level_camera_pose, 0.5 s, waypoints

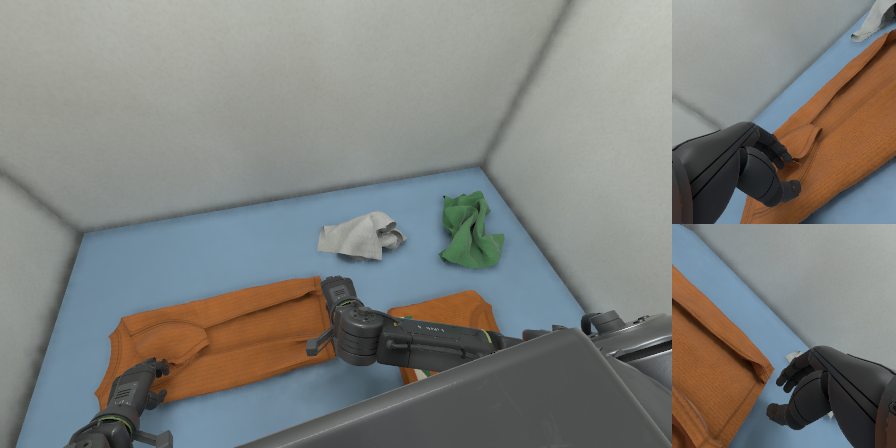R -11 638 247, -5 98 17, -29 -18 94, 22, tips 13 22 104, 18 57 105, 4 57 105, -11 57 102, -24 58 92. L -330 636 83, -4 99 16, 24 17 -96, 22, tips 12 -22 104, 17 -57 106, 3 -56 105, -10 -57 103, -23 -59 91. Base. Head -17 54. Camera 1496, 0 81 58, 100 0 0
R497660312495598517471482594022t500500500i500500500m500500500r500500500l500500500 L418659271496599516524517404022t500500500i500500500m500500500r500500500l500500500 B500500500 E500500

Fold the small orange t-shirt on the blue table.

R497660312495598517471482594023i500501500r500499500l500500501 L422659278496599516523517404022t500499500i500501500 B496503532
